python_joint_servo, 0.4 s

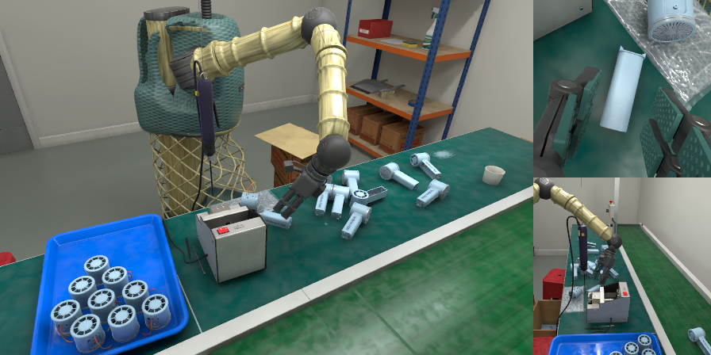R joints 113 0 -57 92 -146 73 -57, 564 -637 80, -50 7 -86, 13 99 0, 46. Torso joints 528. Camera 722 -1447 672, -22 82 -52, 96 28 2
arm.servo_j([1.979, -0.003, -0.991, 1.606, -2.546, 1.274, -1.000])
arm.gripper.move(0.046)
torso.move(0.528)

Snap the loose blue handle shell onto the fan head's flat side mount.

arm.servo_j([1.976, -0.006, -0.987, 1.604, -2.547, 1.269, -1.006])
